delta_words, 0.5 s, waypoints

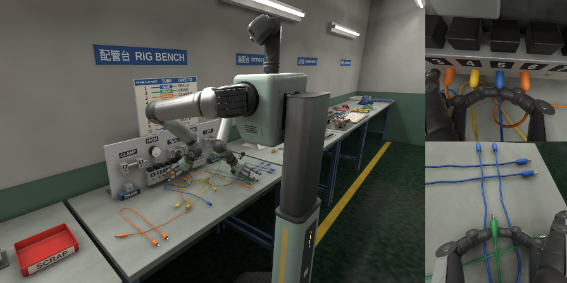R 196 630 1321, 55 74 39, 68 -12 -72, 7, tips 0 -16 129, 23 102 130, 0 9 132, -23 101 130. L -214 592 1278, -48 76 44, 70 2 71, 0, tips 0 13 128, 23 -96 134, 0 -2 129, -23 -96 135. Base. Camera 637, -1 29 96, 100 2 0

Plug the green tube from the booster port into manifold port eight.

R left 30 up 70 tipnear 5 ccw 13 tipleft 3 close 7t500518488i500503496m500472477r500500500 L right 2 up 4 near 2 tipaway 1 ccw 1 open 32t500515502i500493495m500477501r500494495 B501500500
